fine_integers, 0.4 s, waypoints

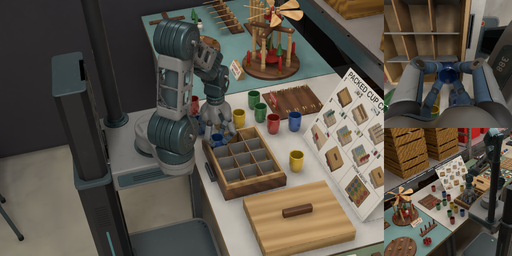R 268 26 78, -1 2 -100, -72 69 2, 41, tips 0 -30 157, 30 0 157, 0 30 158, -30 0 157. Base. Camera -40 -1197 1142, 14 77 -63, 97 -24 -7
26784,2582,7776,12256,-28902,-337,4066,0,-2991,15697,3024,0,15681,0,2975,15758,-2983,0,15727,0,0,0

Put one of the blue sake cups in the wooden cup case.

26757,2559,7786,12261,-28905,-338,4546,0,-3335,15716,3364,0,15697,0,3325,15794,-3324,0,15745,34,0,6
